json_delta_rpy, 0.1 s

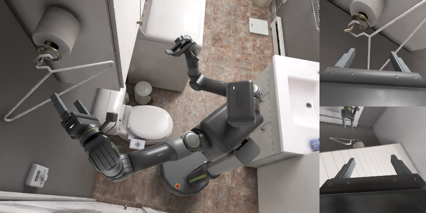R 482 42 1659, -8 73 68, -18 -68 71, 90. L 400 573 1844, 100 0 -6, -6 -44 -90, 88. Camera 44 569 2459, 27 -31 -91, -61 -78 9

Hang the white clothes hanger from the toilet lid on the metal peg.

{"right": {"position": {"x": -0.2, "y": 0.6, "z": 0.1}}, "left": {"position": {"x": -3.1, "y": 3.2, "z": 2.6}, "rotation": {"roll": 0.2, "pitch": -1.0, "yaw": -0.9}}}
